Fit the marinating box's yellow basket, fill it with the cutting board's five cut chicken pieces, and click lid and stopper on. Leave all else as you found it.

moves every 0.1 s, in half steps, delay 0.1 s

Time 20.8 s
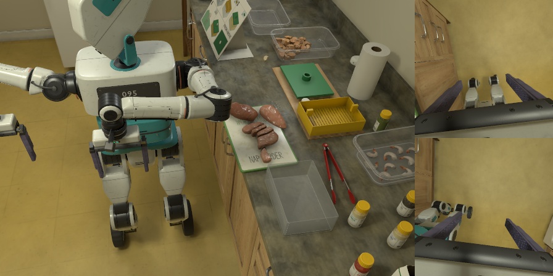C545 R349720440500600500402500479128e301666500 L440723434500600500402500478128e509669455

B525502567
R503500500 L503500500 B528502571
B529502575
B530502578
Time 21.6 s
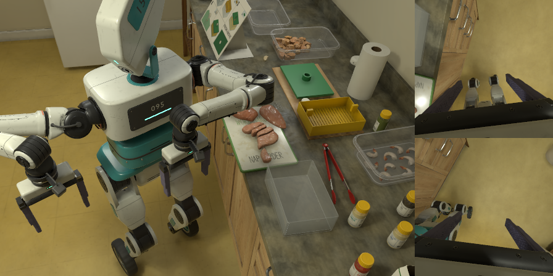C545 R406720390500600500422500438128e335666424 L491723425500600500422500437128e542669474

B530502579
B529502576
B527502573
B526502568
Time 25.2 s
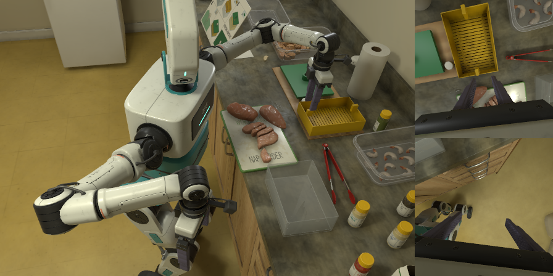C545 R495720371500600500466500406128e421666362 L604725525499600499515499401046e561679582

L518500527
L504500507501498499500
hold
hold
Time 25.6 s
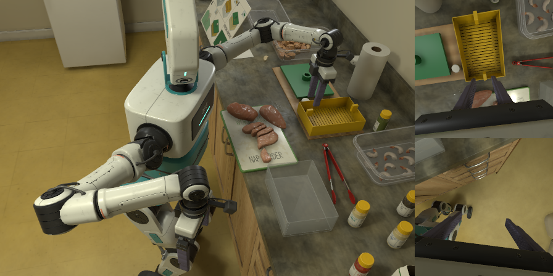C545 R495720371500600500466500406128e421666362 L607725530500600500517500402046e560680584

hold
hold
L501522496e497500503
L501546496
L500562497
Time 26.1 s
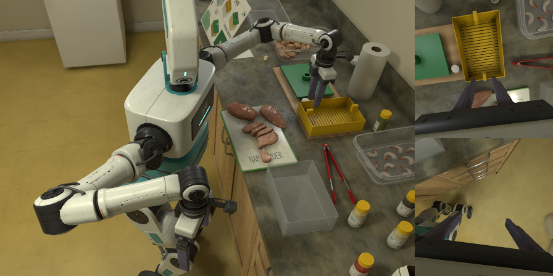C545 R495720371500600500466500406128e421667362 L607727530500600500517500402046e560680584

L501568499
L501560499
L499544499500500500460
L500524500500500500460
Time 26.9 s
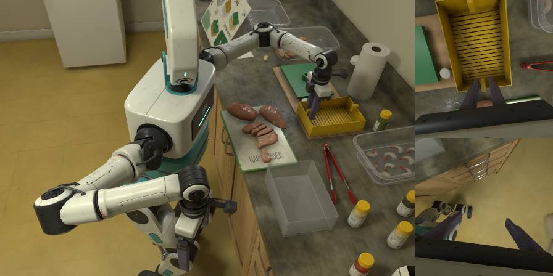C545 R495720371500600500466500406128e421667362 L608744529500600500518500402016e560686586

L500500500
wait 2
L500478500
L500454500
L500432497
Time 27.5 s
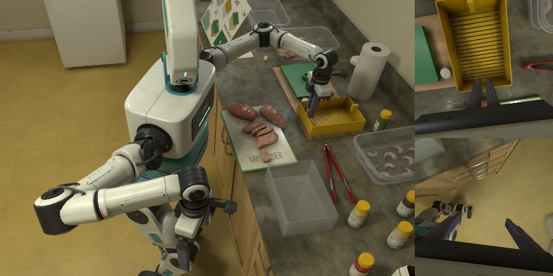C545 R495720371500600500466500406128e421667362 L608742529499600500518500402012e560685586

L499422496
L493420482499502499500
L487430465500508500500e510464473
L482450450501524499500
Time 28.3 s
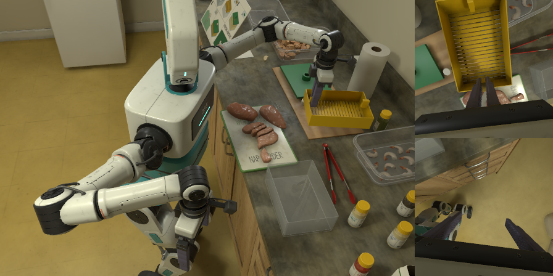C545 R495720371500600500466500406128e421666362 L602719515499600500490500401012e564674576

L468498416499550499500
L468500416500550500500
L466500415500548500500
L466500415499548499500
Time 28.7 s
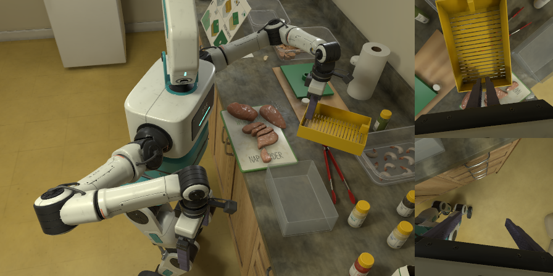C545 R495720371500600500466500406128e421666362 L595718497500600501453500412012e568671564

L466498415499548499500
L468498416497548500500e509488432
L469500418497548500500
L471500422499548499500
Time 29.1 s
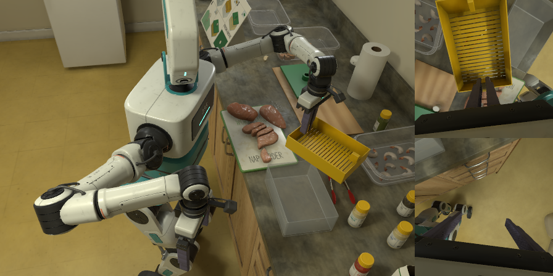C545 R495720371500600500466500406128e421666362 L588718479500600500424500435012e571669549

L472500426499548499500
L472500426499544499500
L472500429499540499500
L475500438499532499500
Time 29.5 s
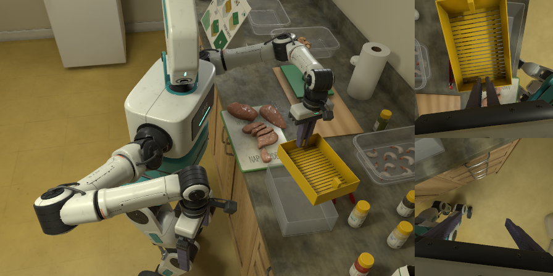C545 R495720371500600500466500406128e421666362 L581718462500600500406500466012e571669534

L482500450497524500500e497516452
L490500473497512500500
hold
hold
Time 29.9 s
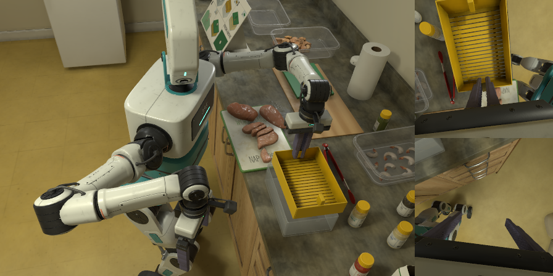C545 R495720371500600500466500406128e421666362 L577718451500600500401500484012e571671523

hold
L497510508500502500500
L494522514500504500500
L496526513
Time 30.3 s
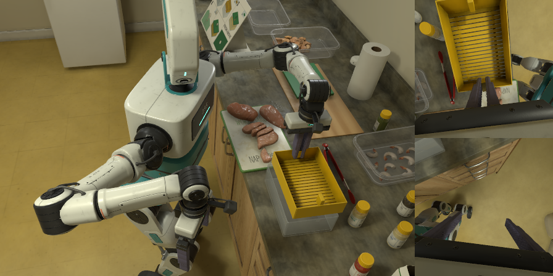C545 R495720371500600500466500406128e421666362 L577719452500600500401500485012e571671524

L497526506
L499528501
L500528500
L500530500
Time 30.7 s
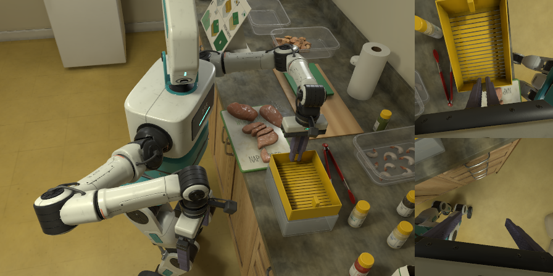C545 R495720371500600500466500406128e421666362 L576725454500600500401500486012e572675527

L500536500
L500546500
L500554500
L500548500
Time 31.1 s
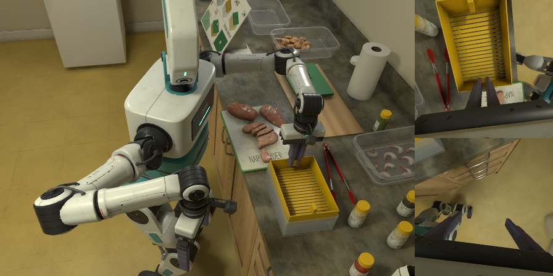C545 R495720371500600500466500406128e421666362 L576734454500600500401500486012e573679528

L500538500
L500530500
L500524500
L500512500
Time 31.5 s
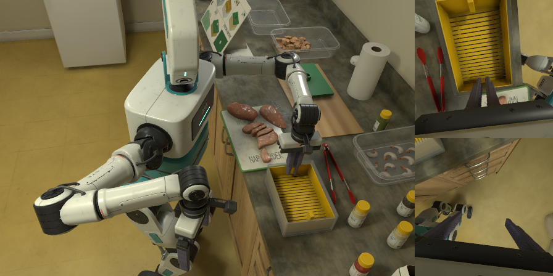C545 R495720371500600500466500406128e421666362 L576743454500600500401500486012e574684528

L500504500
hold
hold
L500502500500500500529
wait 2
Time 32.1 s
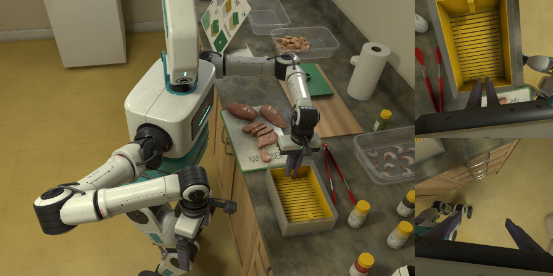C545 R495720371500600500466500406128e421666362 L576745454500600500401500486012e574685528

hold
hold
hold
L500488500
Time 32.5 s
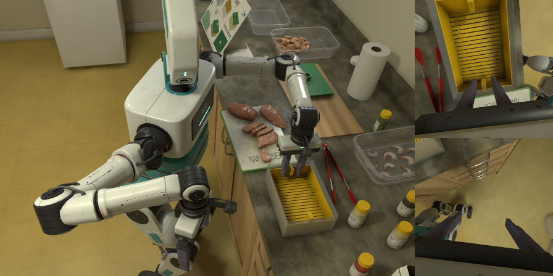C545 R495720371500600500466500406128e421666362 L576745454500600500401500486041e574685528

L500466500
L499446507
L494430520
L487436547501496501540
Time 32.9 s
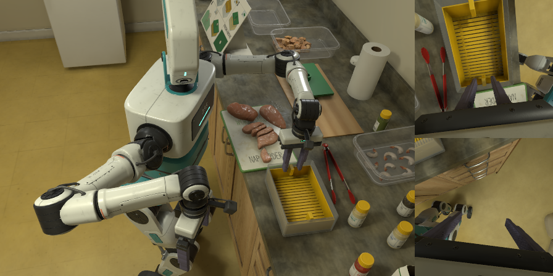C545 R495720371500600500466500406128e421666362 L576736455500600500401500486041e574682529

L477458576507490501540
L473480595510486501540
L471492602510486504540
L470502603510486504540e494500582
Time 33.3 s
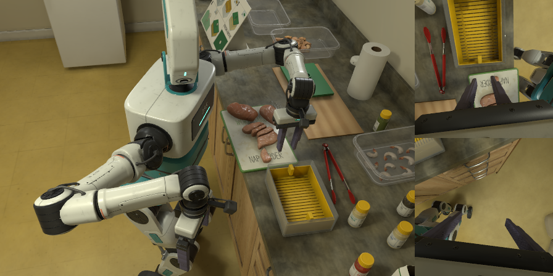C545 R495720371500600500466500406128e421667362 L571728472499600504402500478048e574677540

L470506603511484503540e486486582
L470512600513486504534e481484578
L473520595510488504500e478494575
L480530573507490504500
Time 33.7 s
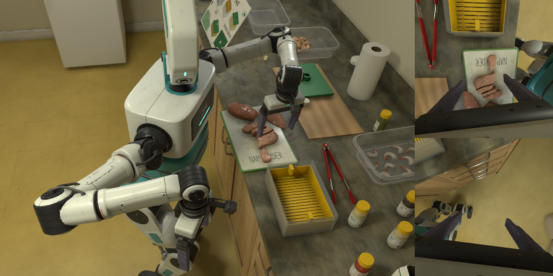C545 R495720371500600500466500406128e421667362 L565730494497599511405500468114e571675558

L486538545
L493532521
L497516506
hold
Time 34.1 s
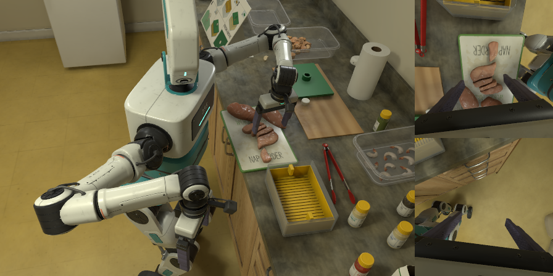C545 R495720371500600500466500406128e421667362 L562737502495599513406500465114e568678568

L500500500
hold
L503510500
L506530500
L507550501500498500500
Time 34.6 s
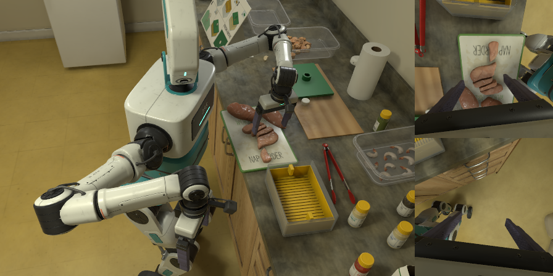C545 R495720371500600500466500406128e421667362 L562737502495599513406500465114e569679568

L506562503
L501560501
L500548500
L500532500
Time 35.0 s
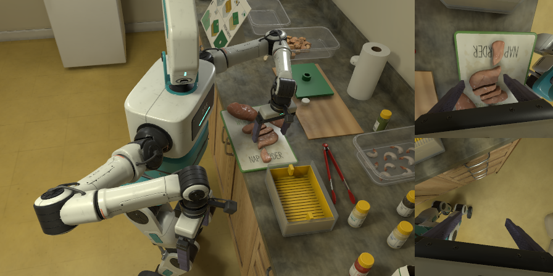C545 R495720371500600500466500406128e421667362 L563750503494599513407499464114e569685569

hold
hold
hold
L500502500500500500460
L500502500500500500460
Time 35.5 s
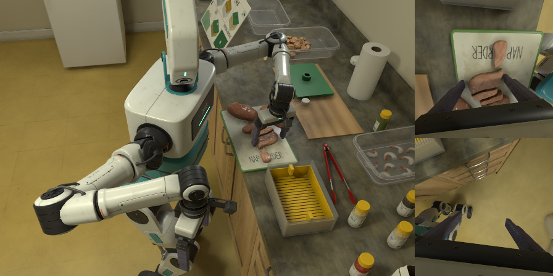C545 R495720371500600500466500406128e421667362 L563754503495599513407500464114e569687569

L500502500500500500460
hold
L500502500500500500460
L497502500500500500490
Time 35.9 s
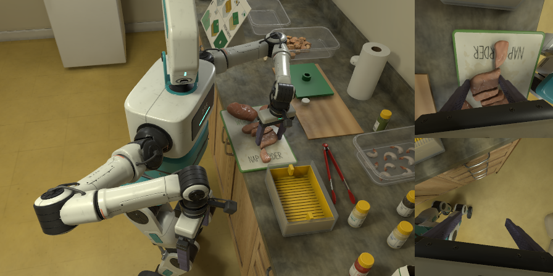C545 R495720371500600500466500406128e421667362 L564754503495599513407500464072e569687569

L497502500500500500490
L500502500501500501490
L500502500501500501490
L500502500500500500490
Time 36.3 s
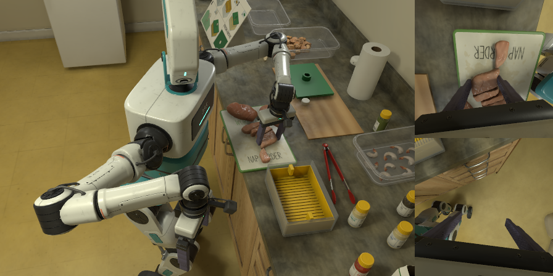C545 R495720371500600500466500406128e421667362 L563754503495599513407500464073e569687569

L500502500500500500490
L500502500500500500490
L500502500500500500490
L497502500500500500490
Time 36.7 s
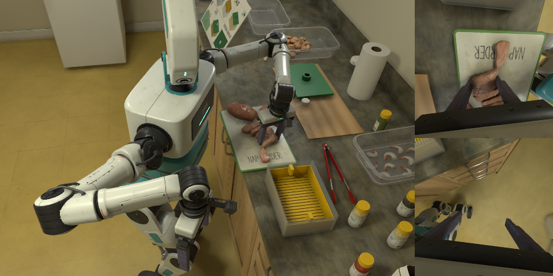C545 R495720371500600500466500406128e421667362 L564754503495599513407500464065e569687569

L499502501500500500490
L500502500500500500490
hold
L500502500500500500493
hold
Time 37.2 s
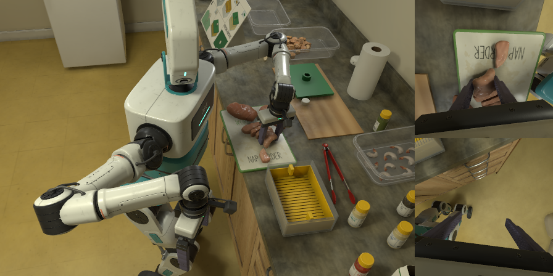C545 R495720371500600500466500406128e421667362 L563754503495599513407500464055e569687569

hold
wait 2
L500484500500500500504
L500466500e499480499
L500452500e497470497
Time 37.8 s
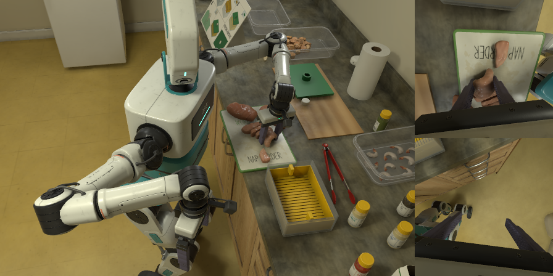C545 R495720371500600500466500406128e421667362 L563753503495599513407500464050e569687569

L500446500
L500448500501500501497
L500458500
L500478500
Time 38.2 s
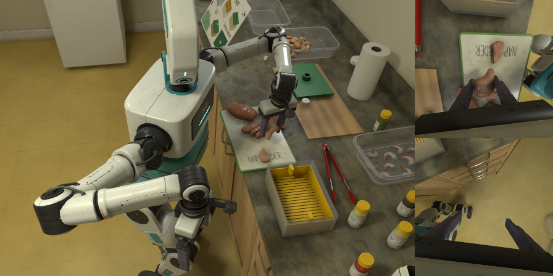C545 R495720371500600500466500406128e421666362 L563742503495599513407500464056e569681569

hold
hold
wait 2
L501478499
L501458493
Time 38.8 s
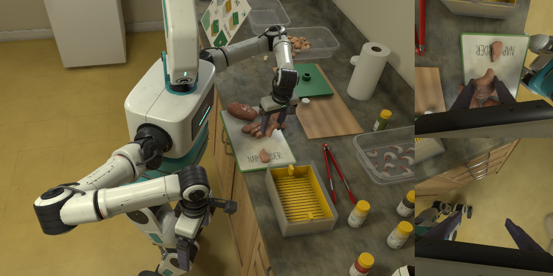C545 R495720371500600500466500406128e421666362 L563739503494599513407500464054e569680569

L504450479499488499500
L507452465500474500500
L509466455500456500500
L509482449500440500500e506476460
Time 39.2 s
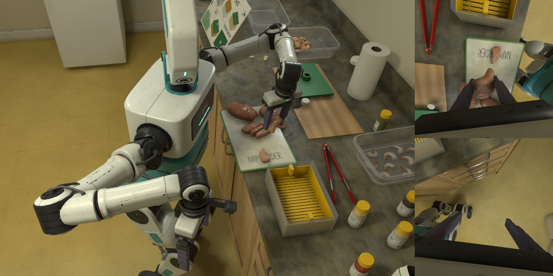C545 R495720371500600500466500406128e421666362 L564729498493599512411500455054e569675564

L509492443500434500500e506480458
L512496438500434500500e506484455
L513500434500434500500
L512500432499434499500
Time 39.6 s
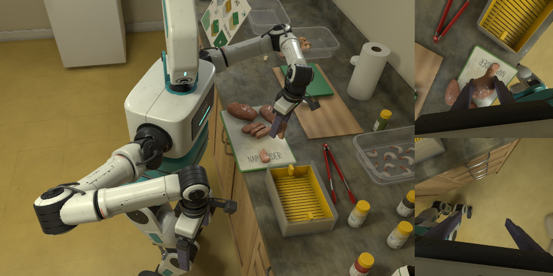C545 R495720371500600500466500406128e421666362 L566726486488599508441500419054e571671554

L512500432499434499500
L514500432499434499500
L514500432499434499500
L514498432499434499500e496484456
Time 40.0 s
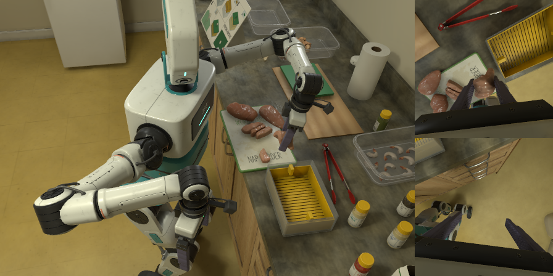C545 R495720371500600500466500406128e421666362 L569726471486599502488500401054e572669544

L514498432500434500500e493482456
L514500432499434499500
L514502432499434499500
L516500434499434499500
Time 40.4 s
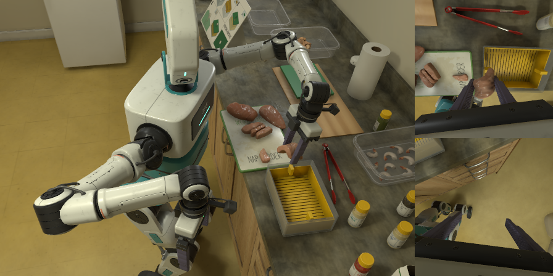C545 R495720371500600500466500406128e421666362 L573726456487599495538501408054e571666533

L516498434499432499500
L517498432499432499500
L517500432499434499500
L516500434499434499500
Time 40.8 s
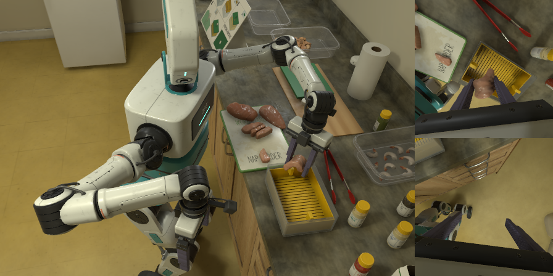C545 R495720371500600500466500406128e421666362 L576726441491599490579501438054e568665522

L516500436499434499500
L514502441499434499500
L513502448499434499500e473492450
L513506456499438499500e473494456
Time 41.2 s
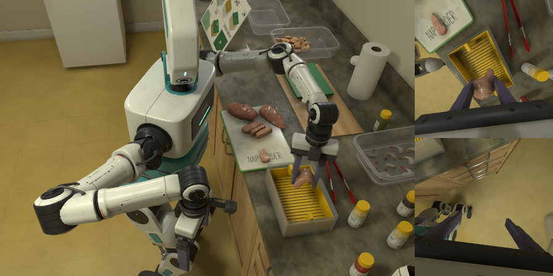C545 R495720371500600500466500406128e421666362 L580727427497599487599500484054e563664509

L510514462499460499500
L507520468
L504514482500498500500
hold
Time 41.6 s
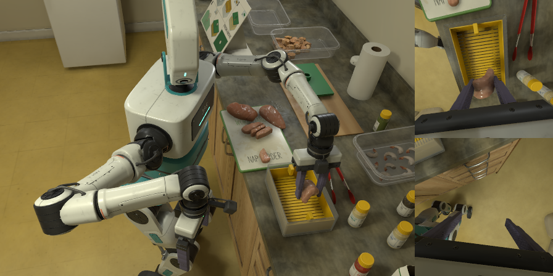C545 R495720371500600500466500406128e421667362 L582729419502599487599500515054e558666499

L500500500
L501500501499500499500
hold
L500498500
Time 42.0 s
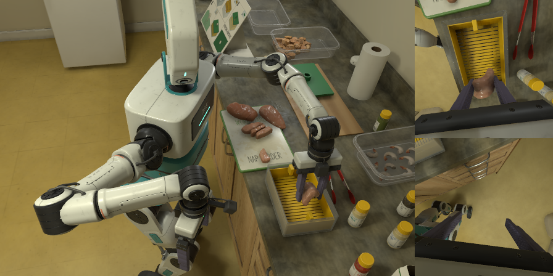C545 R495720371500600500466500406128e421667362 L582730418502599486599500515054e558666499

hold
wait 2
L499498499
hold
hold
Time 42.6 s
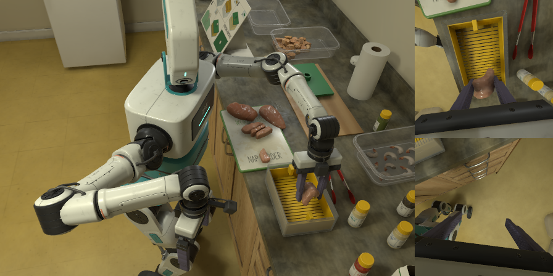C545 R495720371500600500466500406128e421667362 L582730418502599486599500515054e558666499

hold
L500520500
L500542500
L501558501
L501562501
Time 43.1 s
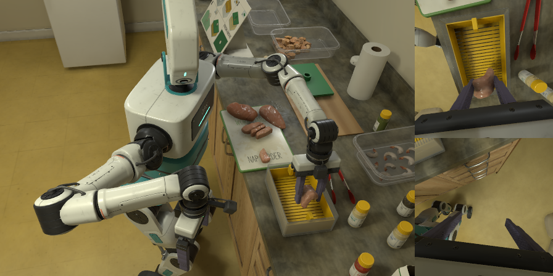C545 R495720371500600500466500406128e421667362 L582734418502599486599500515054e559668499

L500556500
L499546499
L500536500
L500532500500500500540
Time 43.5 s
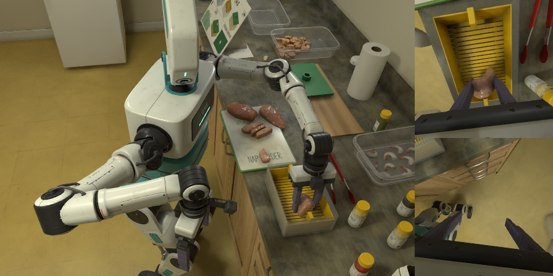C545 R495720371500600500466500406128e421667362 L582747418502599486599500515054e561673499

L500520500500500500540
L500508500500500500540
L500500500500500500540
L500500500500500500528
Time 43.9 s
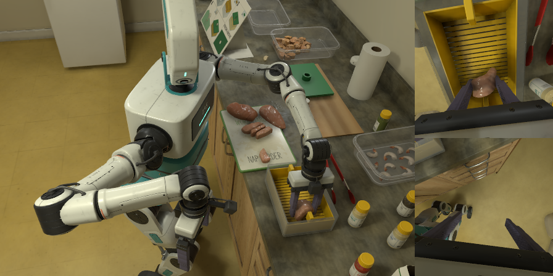C545 R495720371500600500466500406128e421667362 L582751418502599486599500515072e562675499

hold
hold
hold
hold
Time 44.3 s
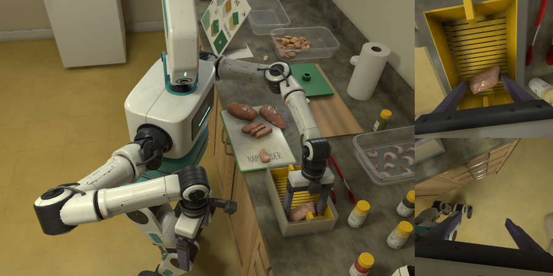C545 R495720371500600500466500406128e421667362 L582751418502599486599500515100e562676499

hold
L500478500
L500454500
L500428500
L499416507500500500460
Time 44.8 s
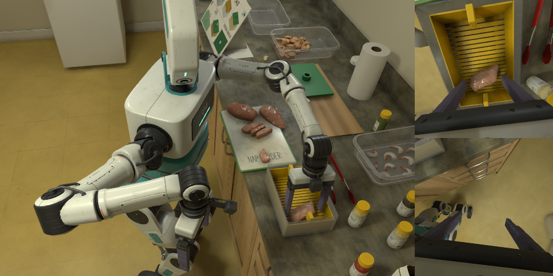C545 R495720371500600500466500406128e421667362 L582747418502599486599500515100e561673499

L487422532501500501460
L479440564503500500460
L470462583504498501500
L466482596508496503462e514456582
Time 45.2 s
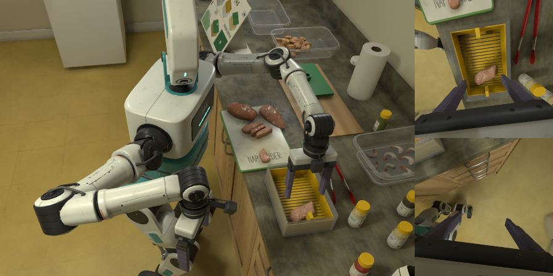C545 R495720371500600500466500406128e421667362 L579730425503599487599499515093e562663507

L461496600508498503500
L461502600508498503500
L463504602508498503500
L463504602508496503500
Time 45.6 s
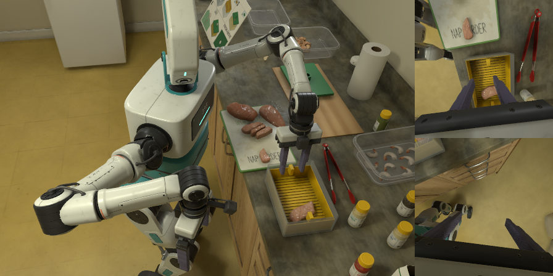C545 R495720371500600500466500406128e421667362 L571728446502600491599499517055e565655526

L463506602510496504500
L463510599510498504500
L466518593508498503500e493496569
L470526583507498501500e491500562
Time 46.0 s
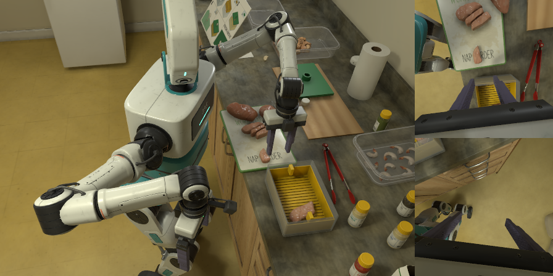C545 R495720371500600500466500406128e421667362 L563729467501600497598500519055e564653544

L477536556506498503500e498508541
L487540530
L494526511
L499508504
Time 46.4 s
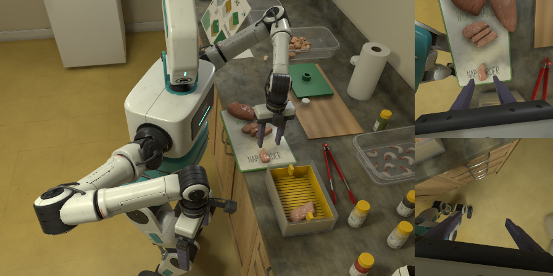C545 R495720371500600500466500406128e421667362 L559736480500600500598500520055e564654554

hold
hold
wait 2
L500502500
L501502501
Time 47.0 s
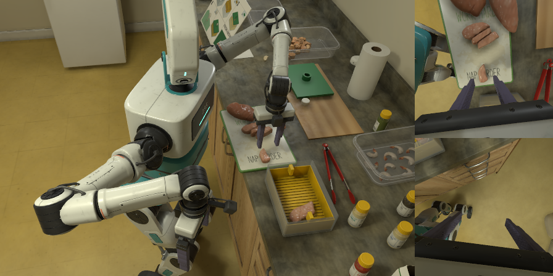C545 R495720371500600500466500406128e421667362 L558737481500600500598500520055e564654554

hold
hold
hold
L496520496
L492542494
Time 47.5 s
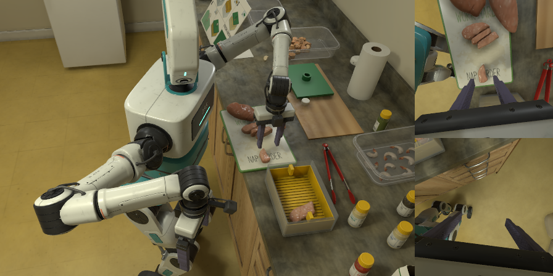C545 R495720371500600500466500406128e421667362 L559737481500600500598500520055e564655554

L490558496500498500500
L494560497
L497554500
L500542500
